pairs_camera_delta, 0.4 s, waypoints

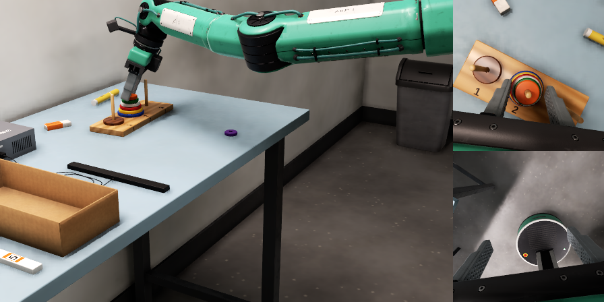R 508 -413 1616, 0 93 36, 96 -9 25, 110. L -240 -145 1598, -38 84 38, 13 -36 92, 50. Camera 510, 0 -93 -36

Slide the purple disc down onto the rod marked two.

R: position x=+0 y=+0 z=+0 rotation rx=+0.0 ry=+0.0 rz=+0.1 | L: position x=+30 y=-2 z=-22 rotation rx=+0.0 ry=-0.2 rz=+0.5
